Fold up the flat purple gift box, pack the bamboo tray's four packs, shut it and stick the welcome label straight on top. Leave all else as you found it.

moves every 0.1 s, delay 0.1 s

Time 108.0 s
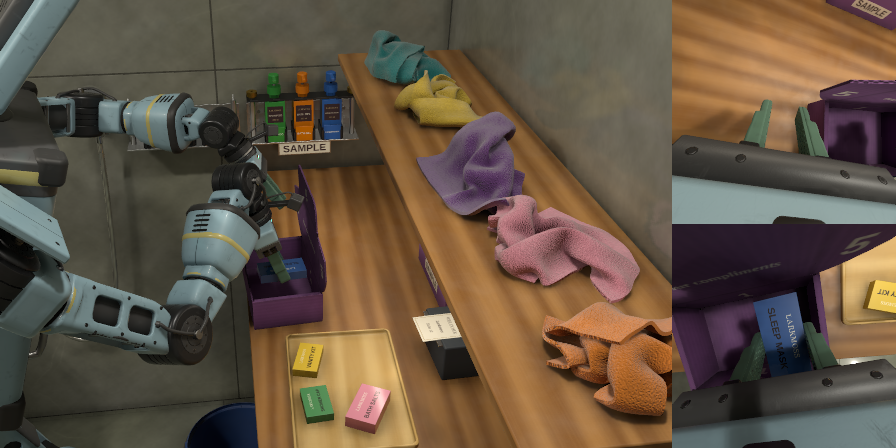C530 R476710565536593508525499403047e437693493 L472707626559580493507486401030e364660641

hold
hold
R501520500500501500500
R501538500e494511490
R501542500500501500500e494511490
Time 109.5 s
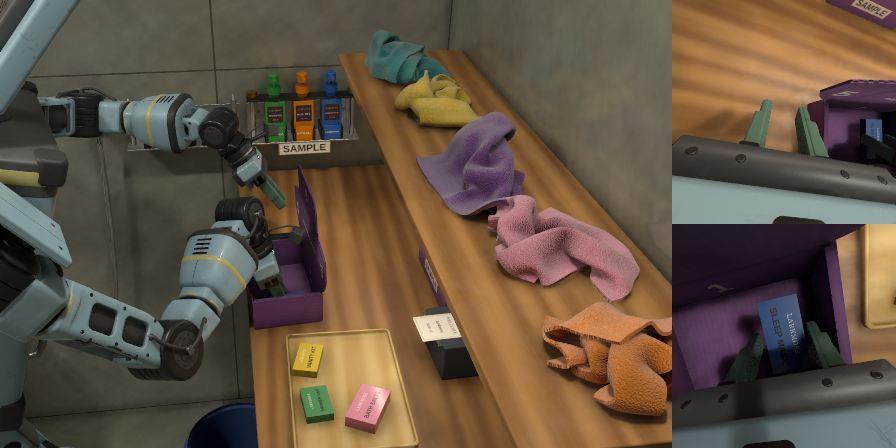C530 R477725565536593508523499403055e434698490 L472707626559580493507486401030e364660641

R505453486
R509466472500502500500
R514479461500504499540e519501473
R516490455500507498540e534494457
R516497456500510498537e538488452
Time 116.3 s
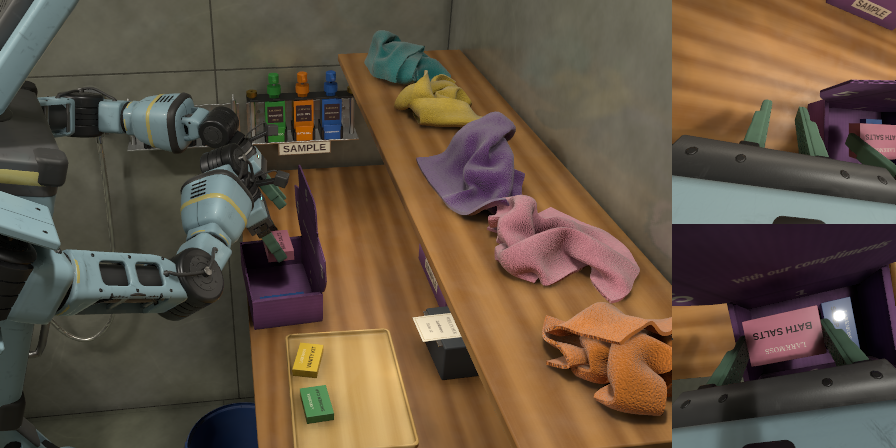C530 R473710587546588510523499403084e441677506 L472707626559580493507486401030e364660641

hold
hold
hold
R507513501
R514527503
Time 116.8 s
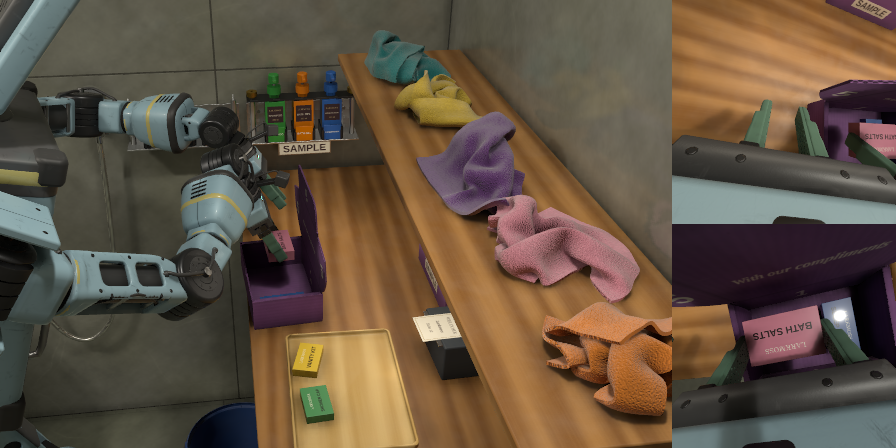C530 R474710587546588511523500403084e441677506 L472707626559580493507486401030e364660641

R515533503
R512530503
R508526502
R504522501
R501517500
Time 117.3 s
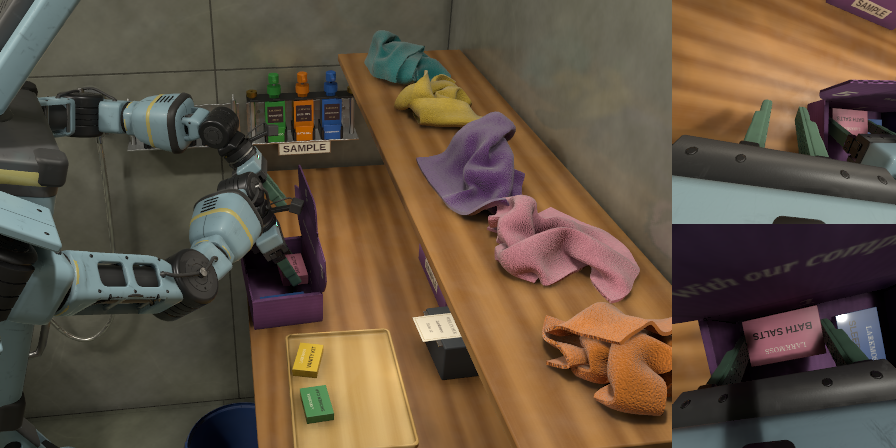C530 R480726588546588510523500403084e439678507 L472707626559580493507486401030e364660641

R500512500501499500508
R500506500
R500502499500500500500
hold
R499497500
R496479499
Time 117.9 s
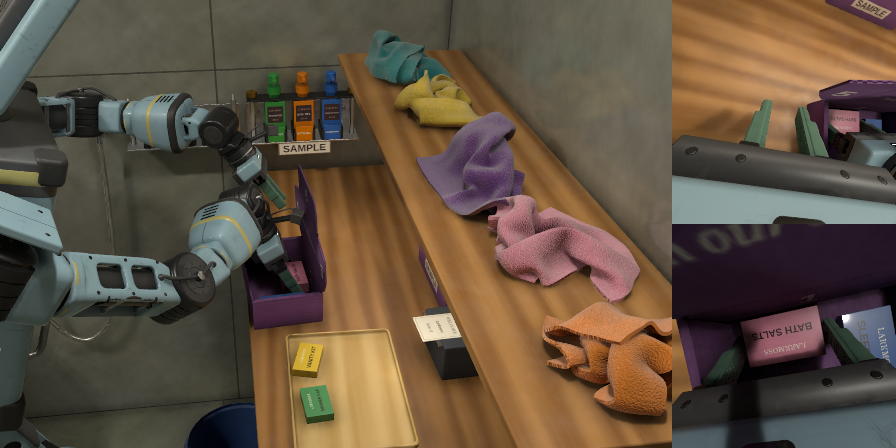C530 R480730588546588511523500403092e437680507 L472707626559580493507486401030e364660641

R493460497e512494494
R494453491
R496456482
R501467469499503501500
R505478458499505502500
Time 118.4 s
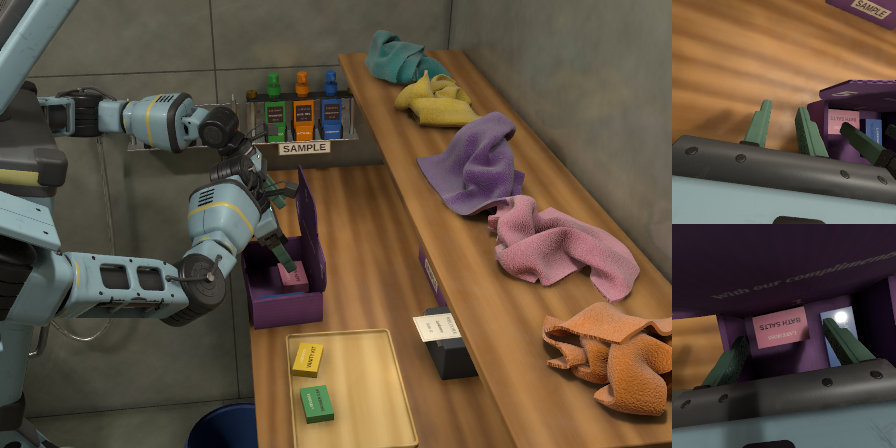C530 R477712584546588511523500403092e443679503 L472707626559580493507486401030e364660641

R509489452500507503500
R511495451500509504500
R511499450499510504500e511512467
R511501451499510504500e510511466
R511503450499510504500e508511465
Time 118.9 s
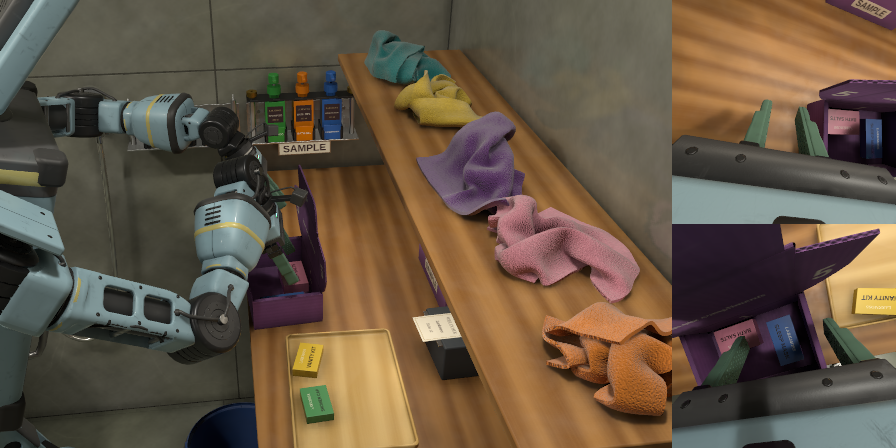C530 R481705559542591506510501401092e450686486 L472707626559580493507486401030e364660641

R510504450499510504500e512505461
R509507451499510504500e516499456
R508511452499509504500e513497455
R503518458500509503500e508498458
R499521468500508503500e505498464
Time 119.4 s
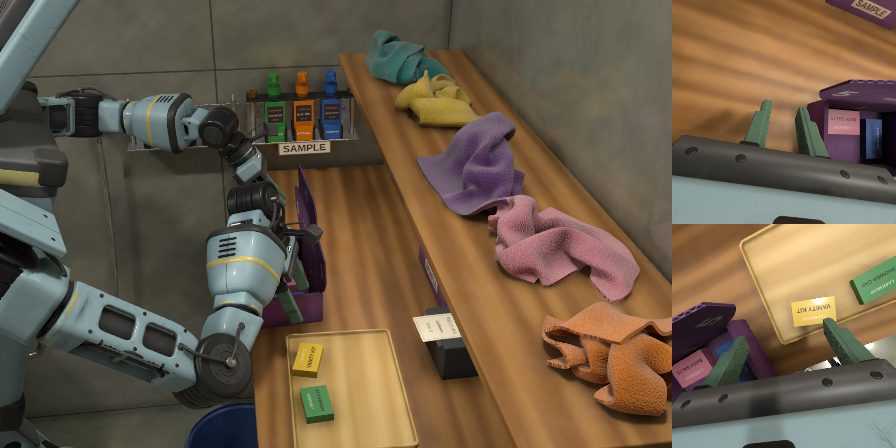C530 R486709532535594498492500400092e457688464 L472707626559580493507486401030e364660641

R498516481e503499479
R500505494500502501500
hold
hold
hold
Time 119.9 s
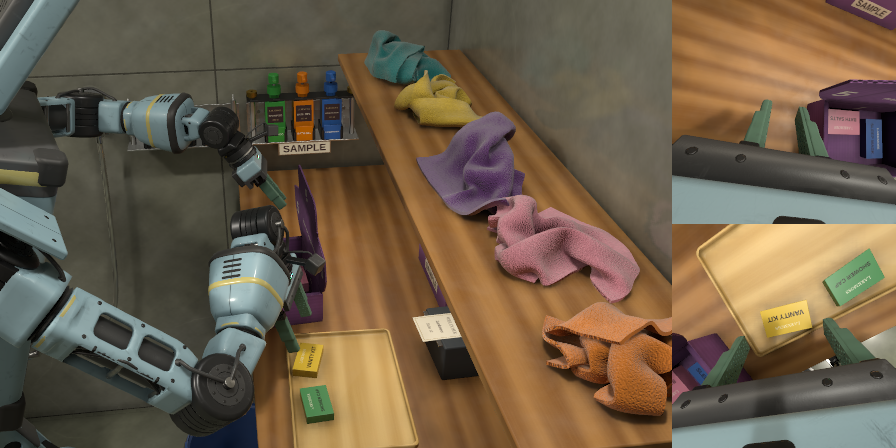C530 R486715523532595495484501401092e458687454 L472707626559580493507486401030e364660641

hold
hold
R500499500
hold
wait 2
R503514499499499500496
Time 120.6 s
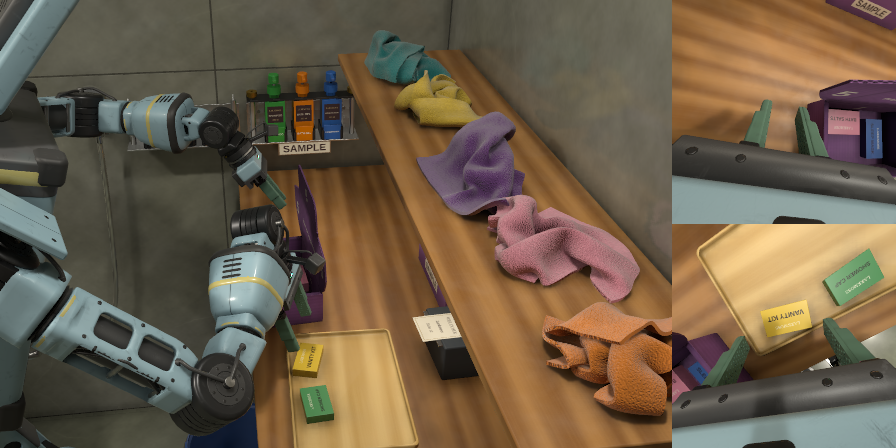C530 R486715523532595495484500401092e458687454 L472707626559580493507486401030e364660641

R506528498499498500500
R507532497500498500500
R508526498
R506519499
R505515499
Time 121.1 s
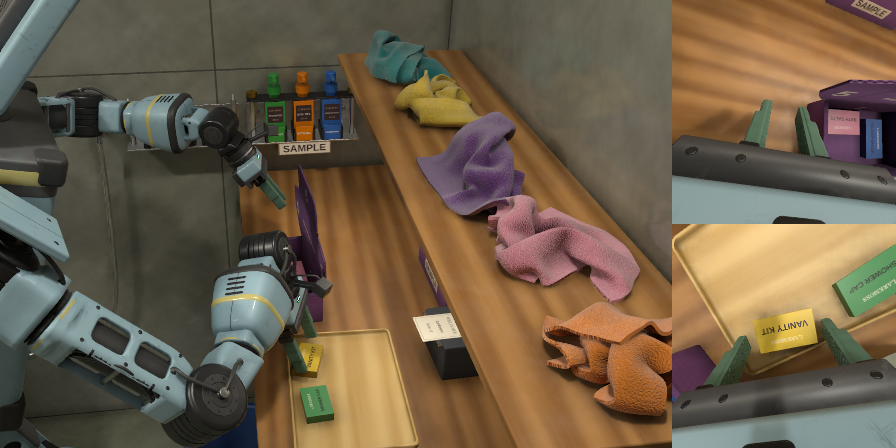C530 R489727522532595495486500401088e455690451 L472707626559580493507486401030e364660641

hold
hold
R500500500
R500501500500500500497
hold
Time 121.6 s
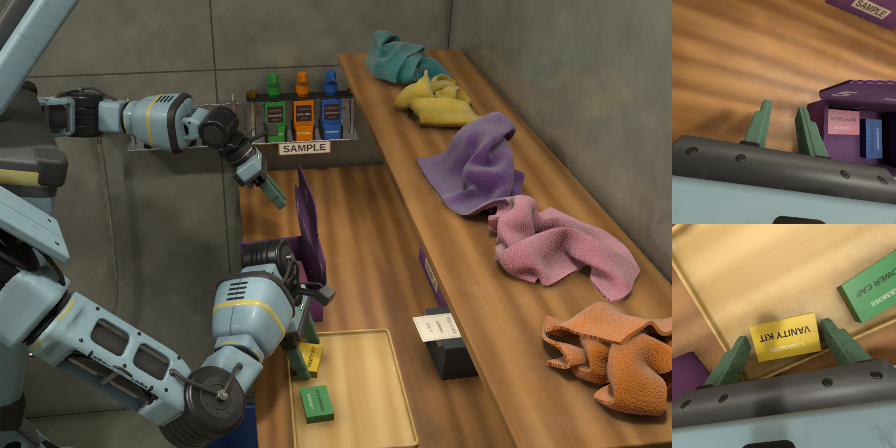C530 R490730522532595496487500401087e455691451 L472707626559580493507486401030e364660641

R500500500500500500497
hold
R500499500500500500497
hold
R500500500500500500497
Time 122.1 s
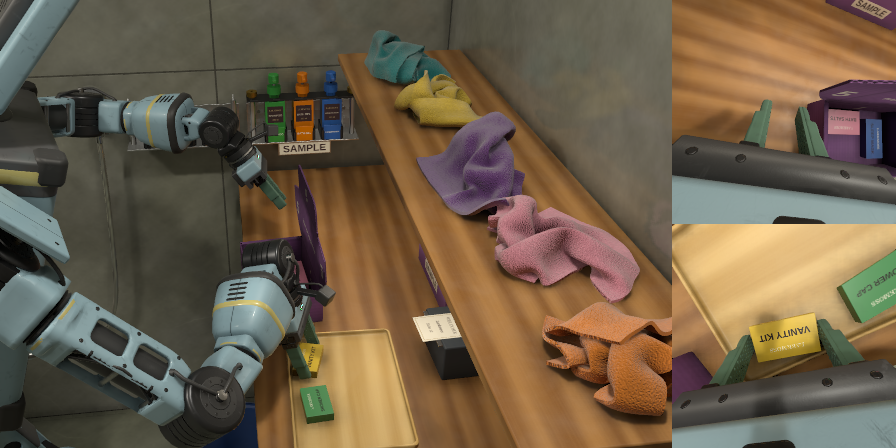C530 R490730522532595495487500401079e455691451 L472707626559580493507486401030e364660641

hold
R500500500500500500497
hold
R500500500500500500497
hold
R498489500500499500497
R494468499e509489500
R491453501500497500497e514483502
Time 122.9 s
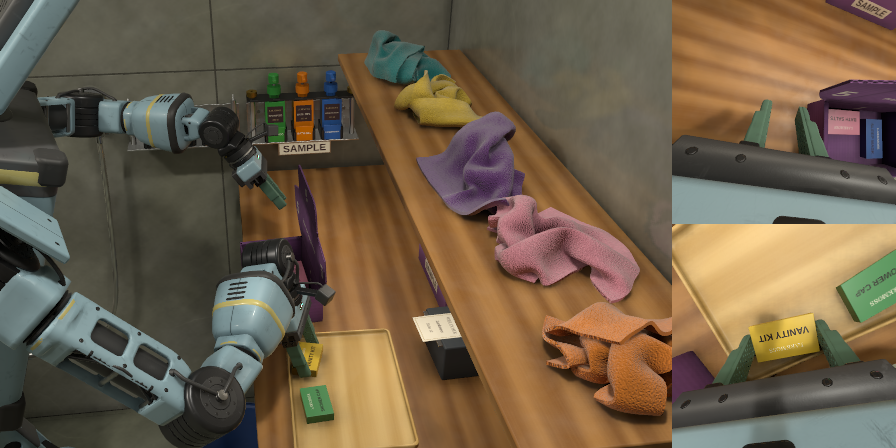C530 R490729522532595496487500401074e455691451 L472707626559580493507486401030e364660641

R488451505500493500500e519475503
R484462516500491500500e521470509
R480478531500491500500e519469521
R478493543500492501500e515471532
R481499548500492501500e510473538
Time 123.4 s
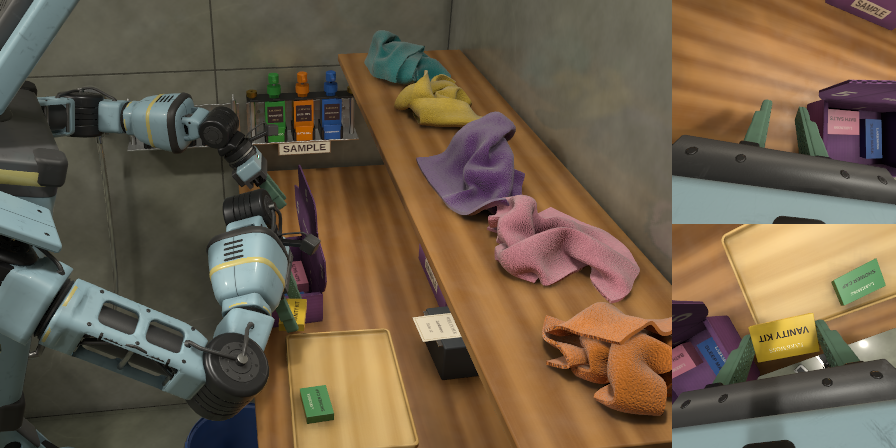C530 R482708529533594500499500400073e464677455 L472707626559580493507486401030e364660641

R485501549500491500500e502481541
R487502550500491500500e495491542
R486503550500491501500e490495543
R487502550500491500500
R488502549501492500500
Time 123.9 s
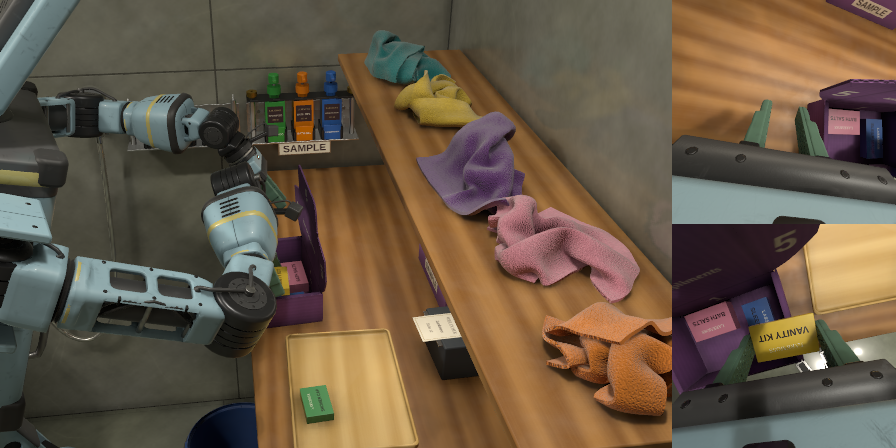C530 R474709556532595504515499401073e465669478 L472708626559580493507486401030e364661641

R487503550501495500500
R487503548501498500500
R488502545
R491502533
R496501515
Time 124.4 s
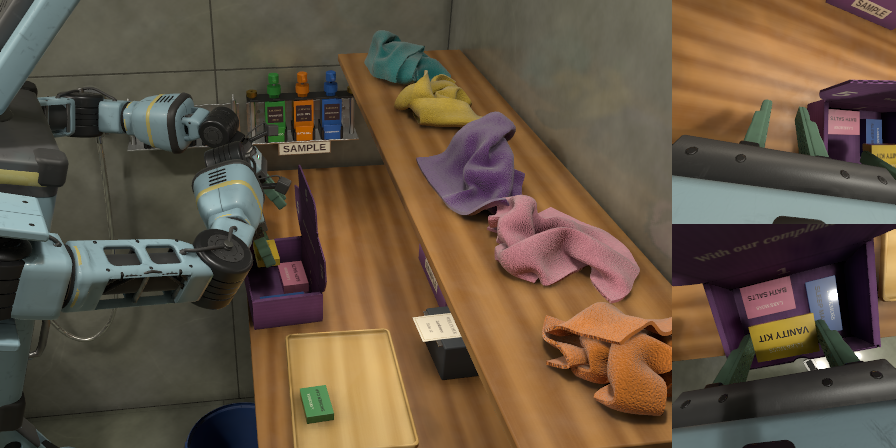C530 R467710582531595507523499403073e453665502 L472707626559580493507486401030e364660641

hold
hold
hold
hold
R501514500e499503500
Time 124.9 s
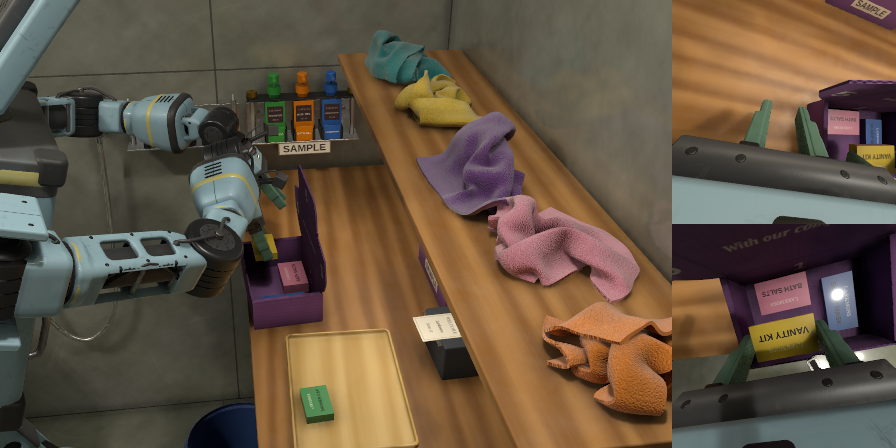C530 R466710586532595507523500403073e451664505 L472707626559580493507486401030e364660641

R502529500e496508500
R501535500
R500531500500501500500
R500527500
R500520500
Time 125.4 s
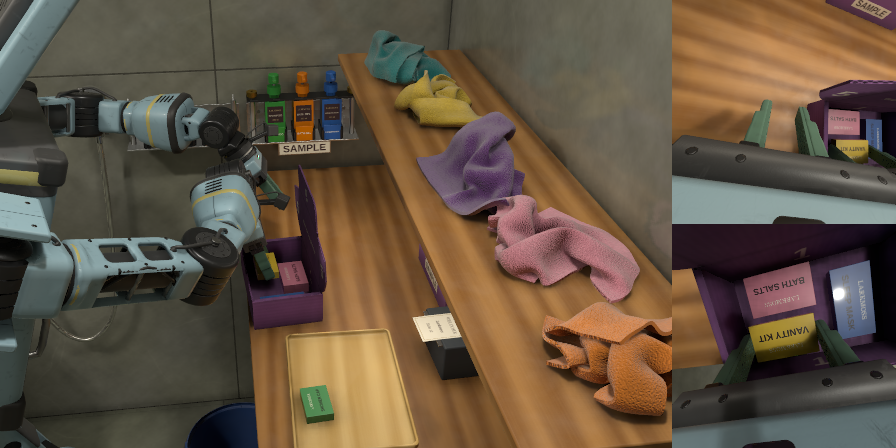C530 R467724586532595507522500403073e448668505 L472707626559580493507486401030e364660641

R500515500
R500511499500500500508
R500507500
R500502500
hold
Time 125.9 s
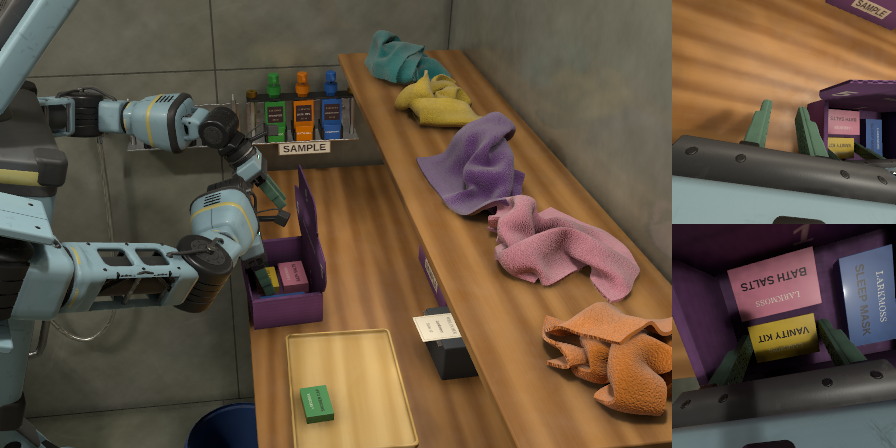C530 R467731586532595507522500402081e446672506 L472707626559580493507486401030e364660641

R500496500
R501477500
R502456498
R504449490e521481490
R507455480e524484482
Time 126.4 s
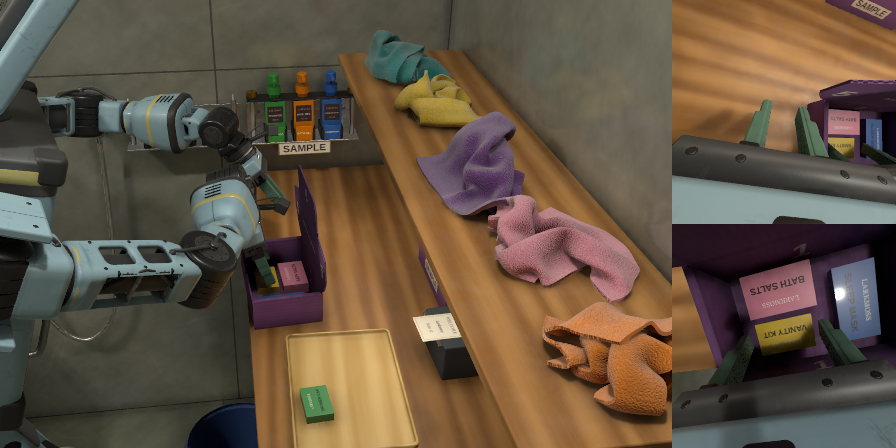C530 R467722586532594507522500402081e448668505 L472707626559580493507486401030e364660641

R513468467e526493470
R518479457500500500505e527499460
R520491450e525504454
R519497449e521506452
R519500450e517506451
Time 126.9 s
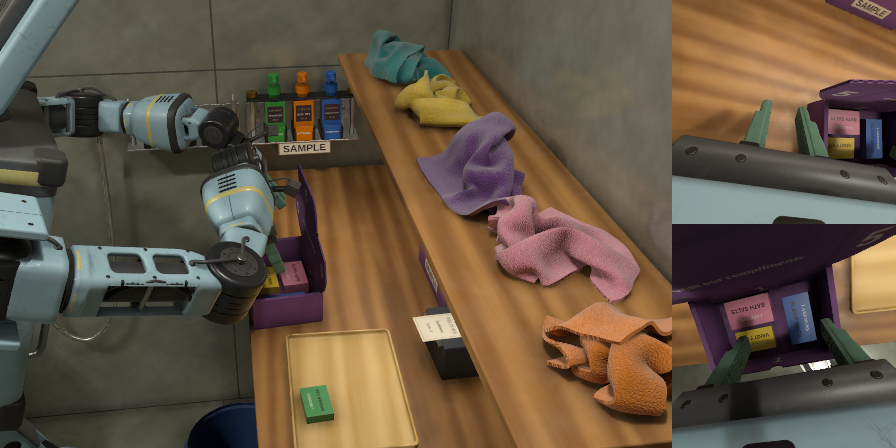C530 R474706567532594507522500403086e462665487 L472707626559580493507486401030e364660641

R519501450e514504451
R518503449e511503449
R517504448e507503448
R515504449e503501448
R514506448e500500447
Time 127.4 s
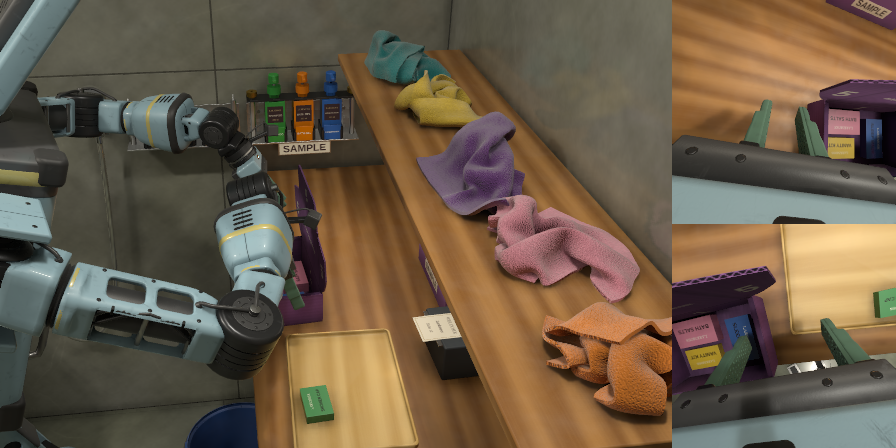C530 R484707539532595507522500403086e469667459 L472707626559580493507486401030e364660641

R512508448500500500500e497499447
R509510448e494498447
R508509448
R507511448499499499500
R506511451
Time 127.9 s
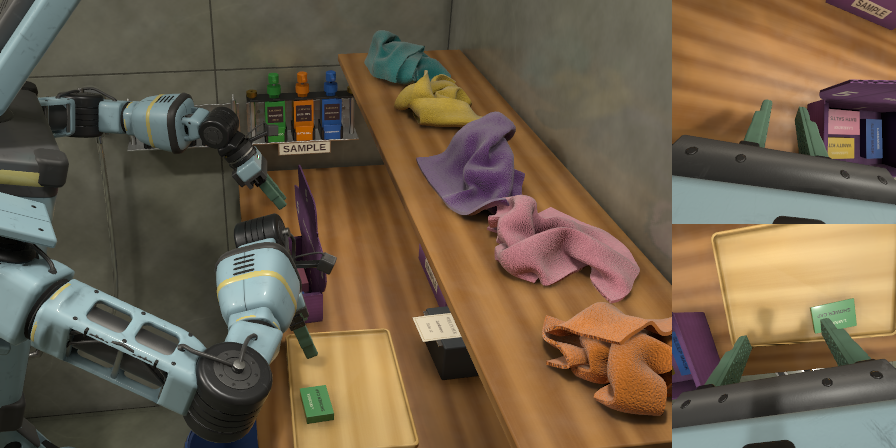C530 R489711510531595507522500403086e467666430 L472707626559580493507486401030e364660641

R505509457500500500500
R503505474
R501502491
hold
hold
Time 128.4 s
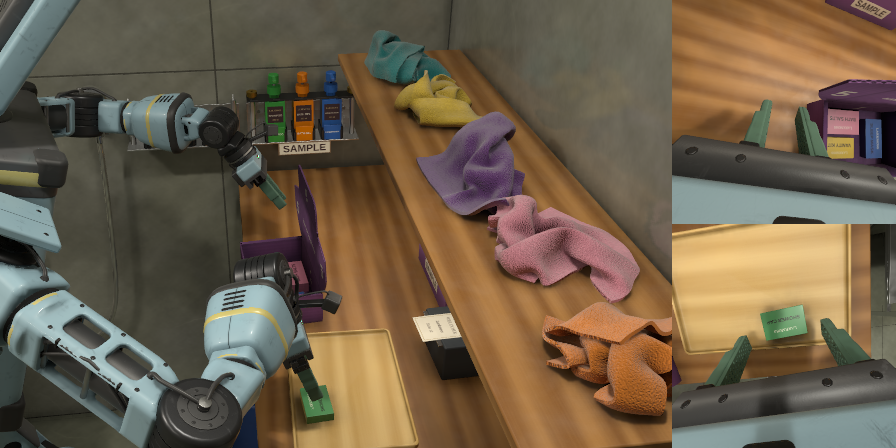C530 R491715493532595508523500403086e460664413 L472707626559580493507486401030e364660641

R501515501
R501529502500501500500
R502532502
R505526502500501500500e499507505
R506520501
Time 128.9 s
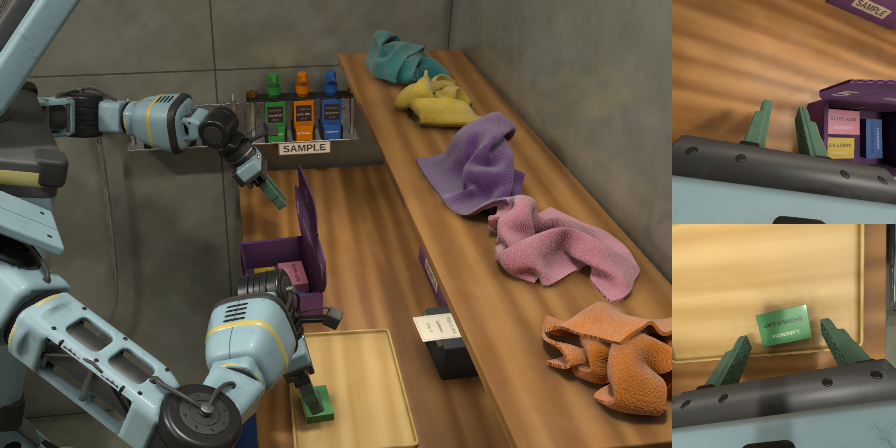C530 R492724494532595507522500403086e459668414 L472707626559580493507486401030e364660641

R504514501
R502508500
R501503500
R500500500
R500500500500500500497
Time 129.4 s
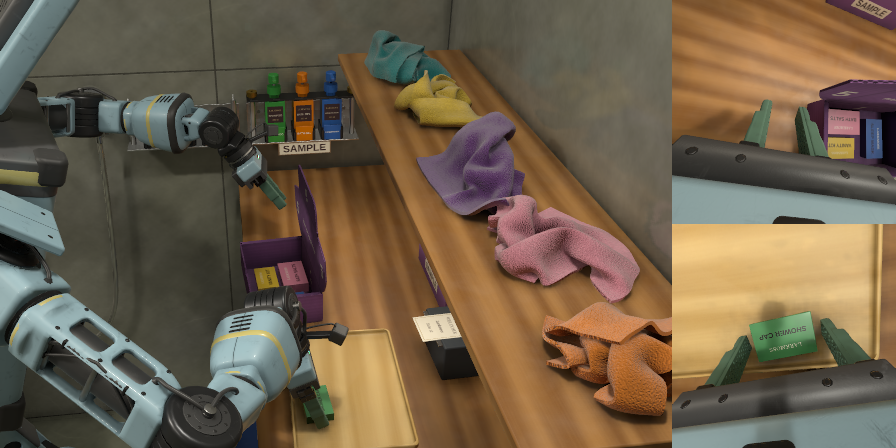C530 R494731494532595507522500402086e459669416 L472707626559580493507486401030e364660641

hold
R500500500500500500497
hold
R500499500500500500497
hold
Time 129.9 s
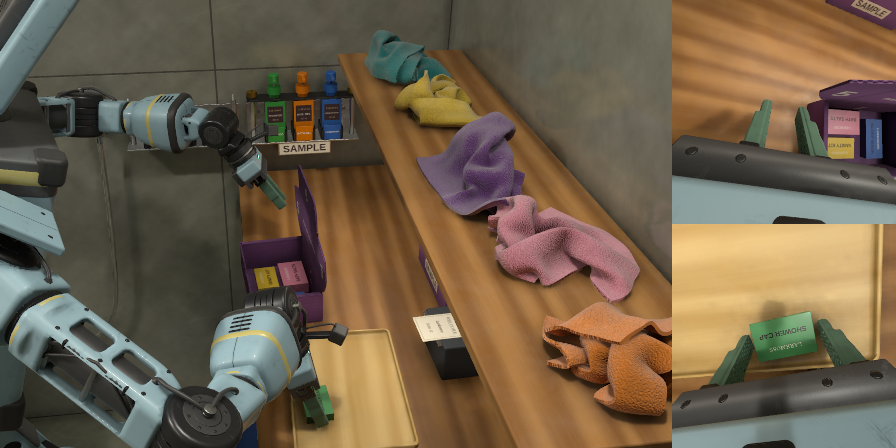C530 R494731494532595507522500402080e459670416 L472707626559580493507486401030e364660641

R500500500500500500497
hold
R500500500500500500497
R500500500
R500500500500500500497
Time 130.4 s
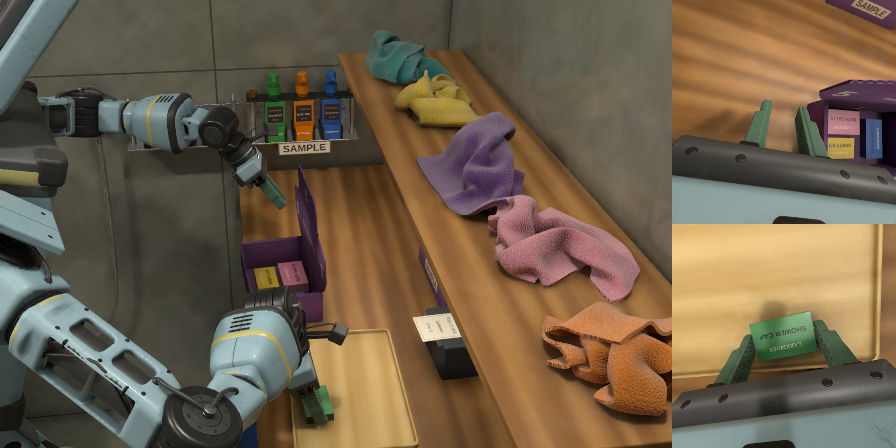C530 R494731494531595507522500402071e459669416 L472707626559580493507486401030e364660641

hold
R500500500500500500497
hold
R499496500500500500497
R496478500
R493459502500500500497
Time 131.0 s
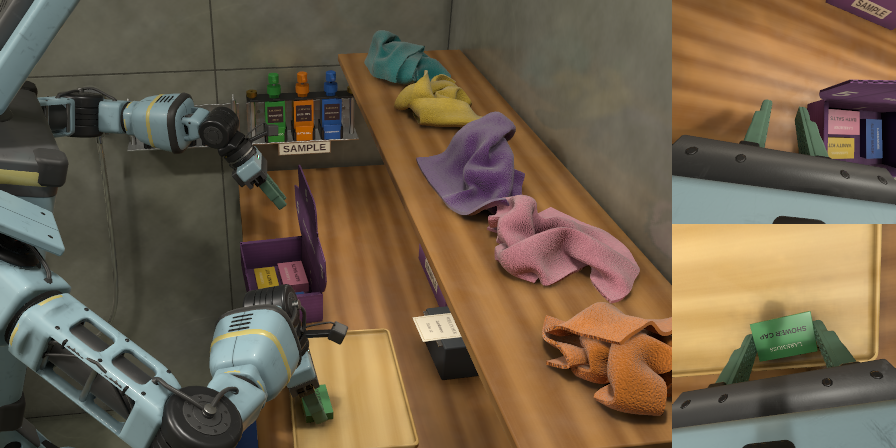C530 R493729494531595507522500402069e459669415 L472707626559580493507486401030e364660641

R489453510
R486459521
R485472535e516498533
R485484546
R485494550
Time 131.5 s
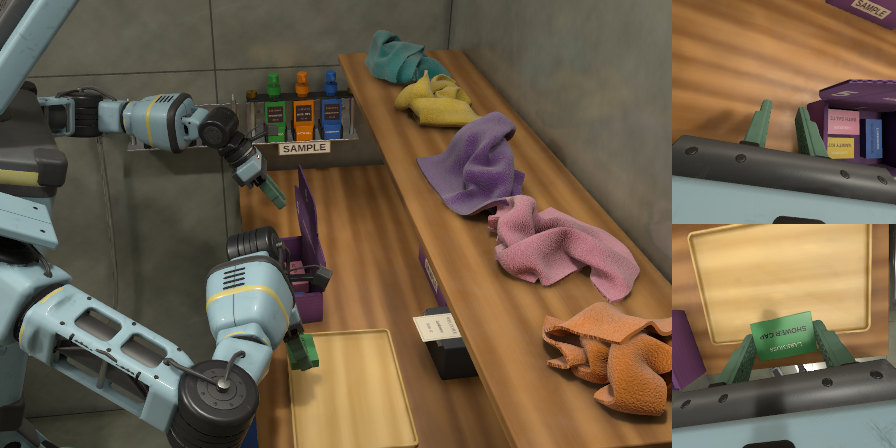C530 R487709505532595507522500402069e464665422 L472707626559580493507486401030e364660641

R486499550
R486501551
R486501552e503503553
R487501551
R488501551
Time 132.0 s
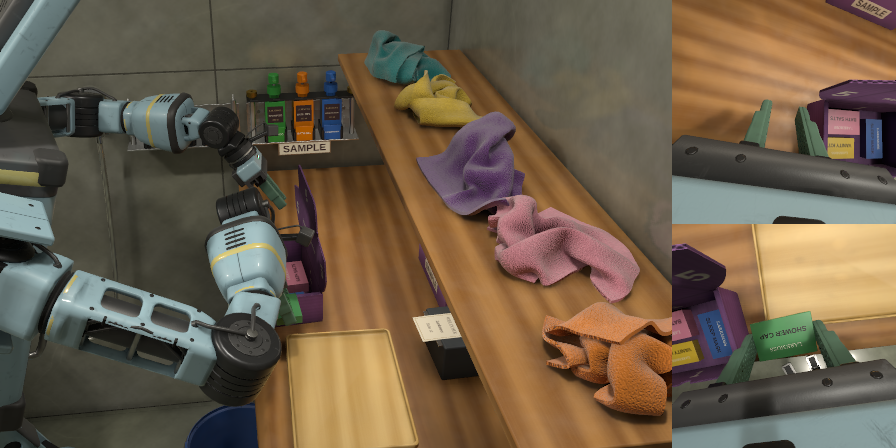C530 R479708533532595506522499402069e469669451 L472707626559580493507486401030e364660641

R487502552
R487502551
R488502550500500500500
R488503551e485492548
R488503552
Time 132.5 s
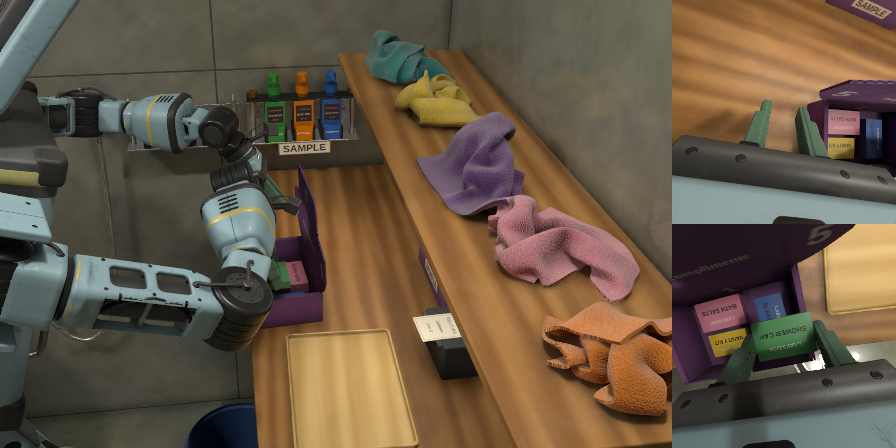C530 R473709561532595506521499402069e464669479 L472707626559580493507486401030e364660641

R488502550501500500500
R488503548
R490502542
R494501525
R498500508
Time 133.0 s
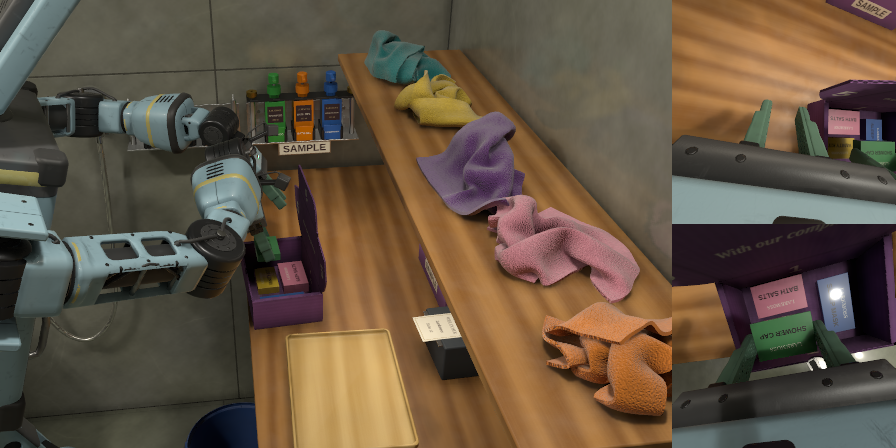C530 R467711586532595506521499402069e451664504 L472707626559580493507486401030e364660641

hold
hold
R501501500
hold
R500509500
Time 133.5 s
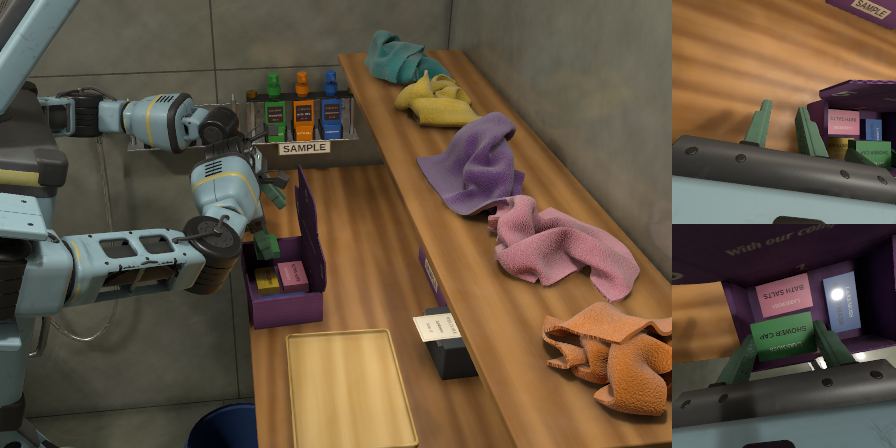C530 R467711587532594507521500402069e450663506 L472707626559580493507486401030e364660641

R500525500
R500533499
R501530500e495509500
R501523500500500500500
R500517500
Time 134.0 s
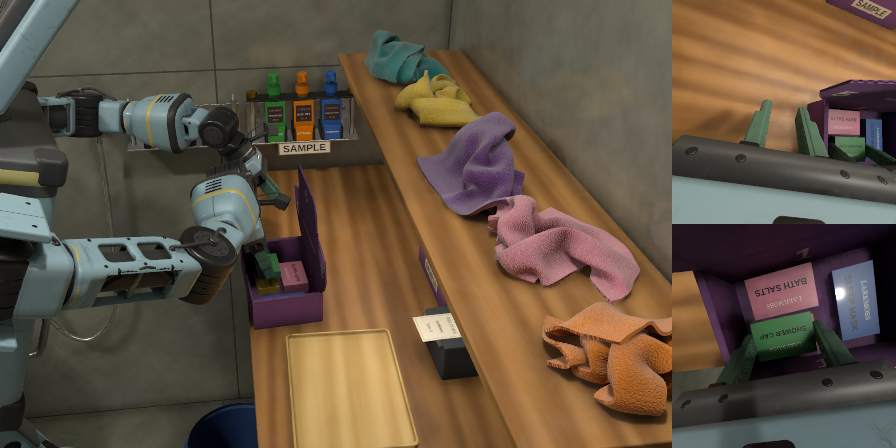C530 R467724587532594507521500402069e448668506 L472707626559580493507486401030e364660641

R499511499500500500508
hold
hold
hold
R500488500
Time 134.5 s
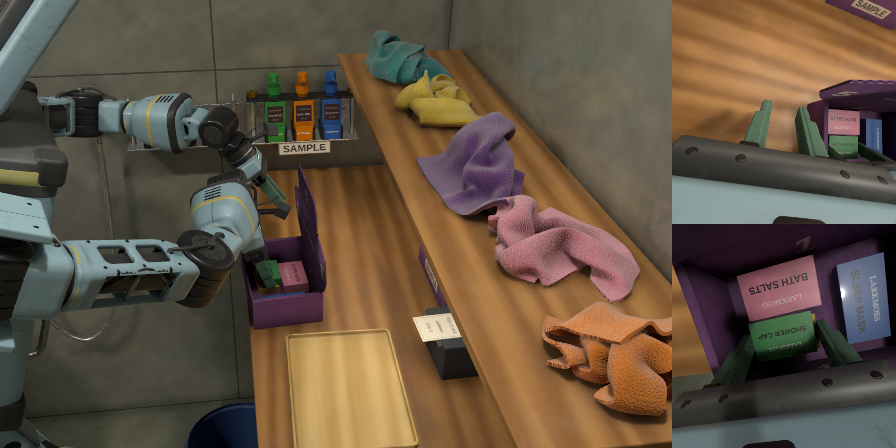C530 R467727587532594507521500402077e446670506 L472707626559580493507486401030e364660641

R501468500
R502454498502501502500
R502455494504503506500
R503461489508507512500e520492480
R505468484513511517500
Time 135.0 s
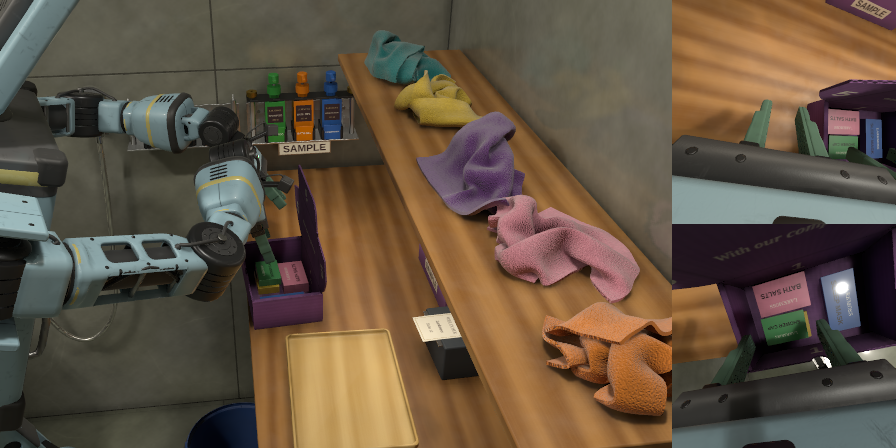C530 R468709585526596510518506402077e451665504 L472707626559580493507486401030e364660641

R507474479517512520497
R508478475518513522500
R508480472518513522497
R508483472517513522500
R508485471517513522497
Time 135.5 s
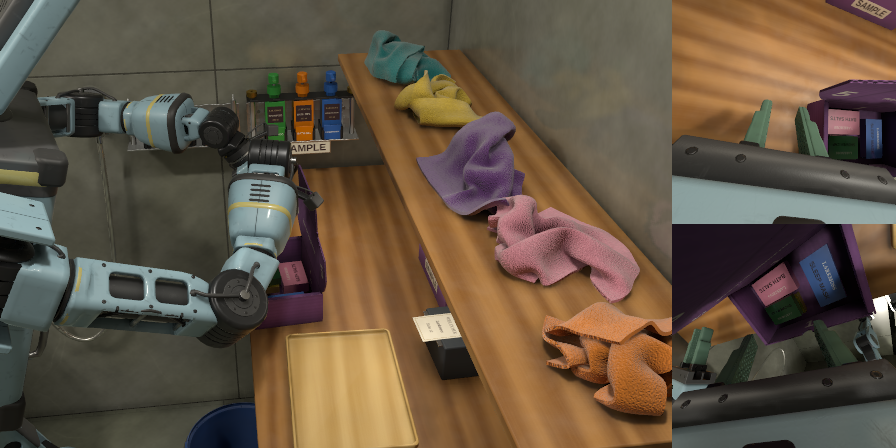C530 R471695572495592539487538408071e461672482 L472707626559580493507486401030e364660641

R509486471518513522500e499524455
R510486470517513521497e495523457
R511485471517512521500
R513485472518512522497 L497501494501499500500
R515486473518513522500 L491503482503496500500
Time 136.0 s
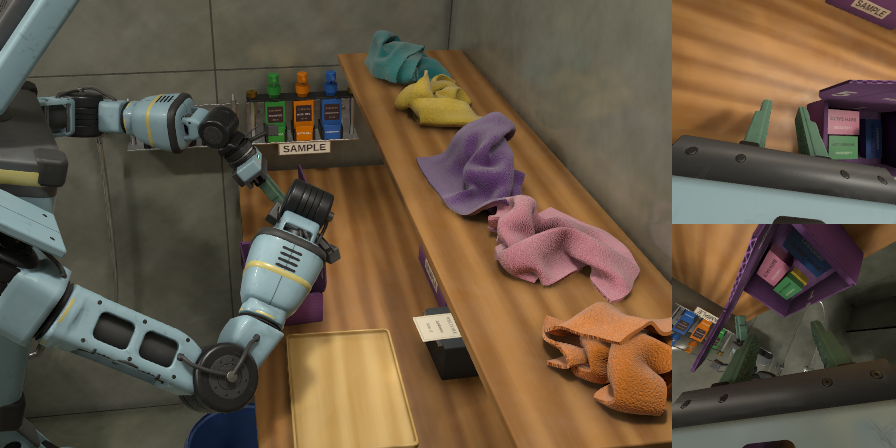C530 R476687556475567570448551432061e459685459 L472707625559580494508486401030e364660641

R518485476517513522497 L488503474504495499500
R521484481517513522500 L487503472505494499500
R525485487518513521497 L486504472505494500500
R528486494518513521500 L487504472505494500500
R524488505515511519497 L487504471504494500500
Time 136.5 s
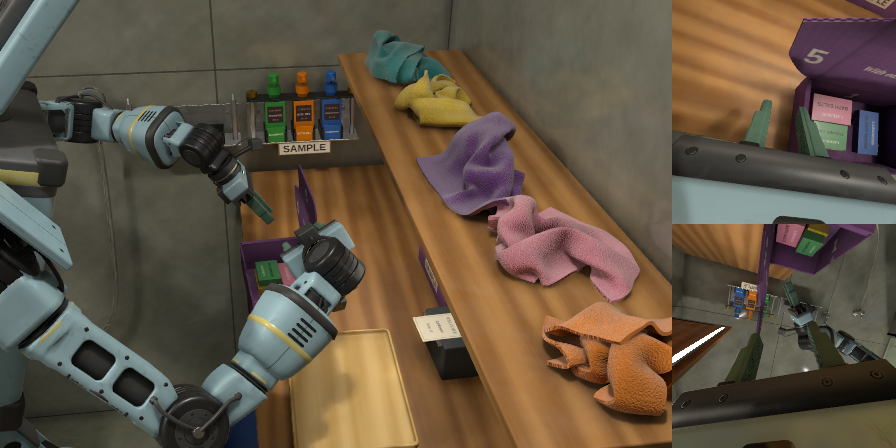C530 R488678546475528593415540465056e450695448 L465709611560580506518495402030e363663641

R513492520511508513500 L487504472504494500500
R505495523506505507497 L489503479504496500500
R501499512502502503500 L495502490
R500499503501500501496
R500500500
